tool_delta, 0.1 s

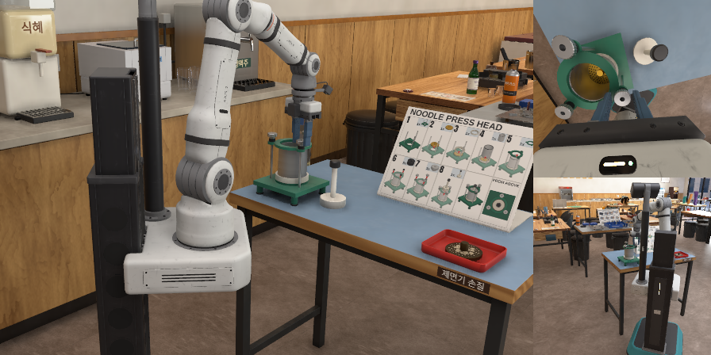R 115 463 1740, 0 100 0, 62 0 -79, 38. Base. Camera 656, 1 32 95, 100 -3 0

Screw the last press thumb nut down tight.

R500500499500500451462 B500500500
